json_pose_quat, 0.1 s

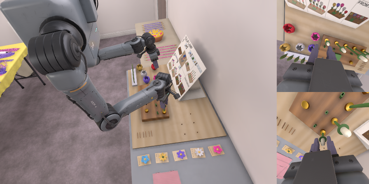R 363 -13 127, 0 -1 -100, 59 81 0, 27. L 363 280 210, 17 2 -98, 9 -100 0, 30. Base. Camera 258 -642 928, -4 69 -72, 99 -8 -13
{"right": {"position": [0.363, -0.013, 0.127], "rotation": [0.001, 0.309, 0.951, -0.003], "gripper": 0.027}, "left": {"position": [0.363, 0.280, 0.210], "rotation": [0.005, -0.995, -0.047, -0.087], "gripper": 0.030}, "base": [0.000, 0.000, 0.000]}

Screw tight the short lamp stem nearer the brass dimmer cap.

{"right": {"position": [0.363, -0.012, 0.127], "rotation": [-0.001, 0.074, 0.997, 0.000]}}
